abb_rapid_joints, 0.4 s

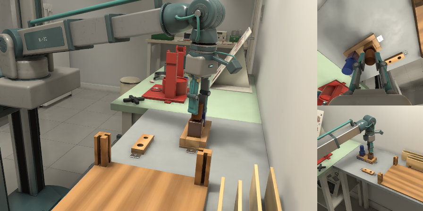R joints 19 101 148 151 0 -101 11, 755 -240 108, 0 0 -100, -49 -87 0, 25. Torso joints 554. Camera 833 -936 345, -24 91 -33, 96 27 4
MoveAbsJ [18.8,100.8,148.4,150.8,0.2,-101.0,10.8], vmax, fine, tool0;
g_MoveTo 25.4;
Set_torso [553.8];

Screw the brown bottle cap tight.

MoveAbsJ [18.8,100.8,148.0,150.3,0.2,-100.7,74.2], vmax, fine, tool0;
g_MoveTo 0.8;
